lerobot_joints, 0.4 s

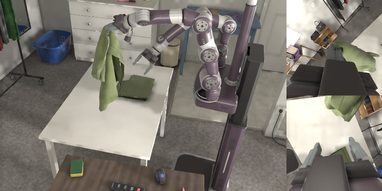R joints -22 -9 67 73 60 15 -119, 501 46 341, 50 45 -74, 86 -18 48, 81. L joints 14 13 -5 88 45 29 -101, 615 251 667, 89 -13 -43, -42 -59 -69, 4. Torso joints 808. Base. Camera 26 1530 1264, 23 -77 -59, -95 -31 3
{"right_j1.pos": -22.4, "right_j2.pos": -8.9, "right_j3.pos": 67.3, "right_j4.pos": 73.4, "right_j5.pos": 60.2, "right_j6.pos": 14.7, "right_j7.pos": -118.9, "right_grip.pos": 86, "left_j1.pos": 14.3, "left_j2.pos": 13.2, "left_j3.pos": -5.1, "left_j4.pos": 87.6, "left_j5.pos": 44.6, "left_j6.pos": 29.2, "left_j7.pos": -101.1, "left_grip.pos": 5, "t1.pos": 807.8, "forward.pos": 0.0, "left.pos": 0.0, "turn_left.pos": 0.0}

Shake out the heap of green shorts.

{"right_j1.pos": -22.6, "right_j2.pos": -8.9, "right_j3.pos": 67.2, "right_j4.pos": 73.5, "right_j5.pos": 60.1, "right_j6.pos": 14.6, "right_j7.pos": -118.8, "right_grip.pos": 86, "left_j1.pos": 14.3, "left_j2.pos": 13.1, "left_j3.pos": -5.0, "left_j4.pos": 87.7, "left_j5.pos": 44.9, "left_j6.pos": 29.1, "left_j7.pos": -101.4, "left_grip.pos": 4, "t1.pos": 807.8, "forward.pos": 0.0, "left.pos": 0.0, "turn_left.pos": 0.0}
